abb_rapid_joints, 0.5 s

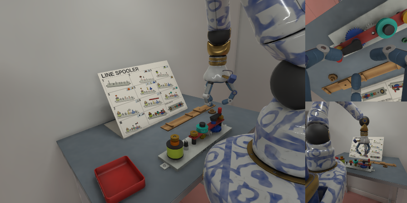R joints -13 27 -78 134 38 46 -98, 243 -254 935, 1 0 -100, 99 12 1, 49, tips 0 -32 135, 28 16 136, -28 16 136. Torso joints 531. Base. Camera 178 395 1185, 43 -83 -35, -90 -43 -8
MoveAbsJ [-13.1,26.8,-77.6,133.9,38.0,46.2,-98.4], vmax, fine, tool0;
g_MoveTo 48.7;
Set_thumb [0.0,-32.1,135.0];
Set_index [28.1,16.1,135.7];
Set_middle [-28.2,16.4,135.9];
Set_torso [530.6];
Set_base [0.0,0.0,0.0];

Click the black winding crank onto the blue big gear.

MoveAbsJ [-27.3,24.0,-94.1,129.1,29.2,56.4,-91.5], vmax, fine, tool0;
g_MoveTo 69.9;
Set_thumb [0.0,-42.3,145.1];
Set_index [36.7,21.8,145.7];
Set_middle [-37.7,21.8,145.1];
Set_base [0.0,-0.1,0.0];
